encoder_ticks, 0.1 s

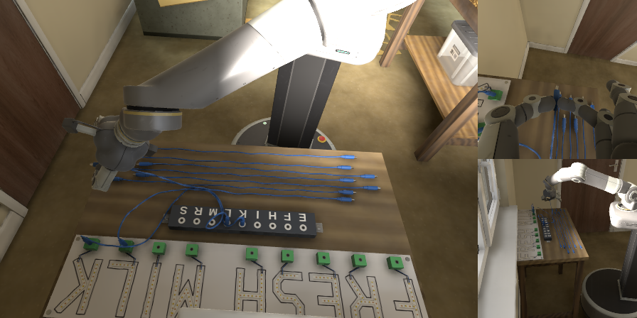R joints -22 66 -61 90 22 36 116, 665 -355 120, 9 -63 -77, -94 -32 15, 2, tips 0 -16 159, 30 96 176, 0 10 161, -30 95 176. Torso joints 767. Base. Camera 892 53 645, -54 -19 -82, -35 94 2
1803,2803,1351,3074,2300,2454,3368,2,0,-16,159,30,96,176,0,10,161,-30,95,176,767,0,0,2048

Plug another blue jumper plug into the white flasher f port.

1804,2796,1351,3055,2287,2502,3364,0,0,-3,151,30,95,177,0,-10,148,-30,94,176,767,0,0,2048
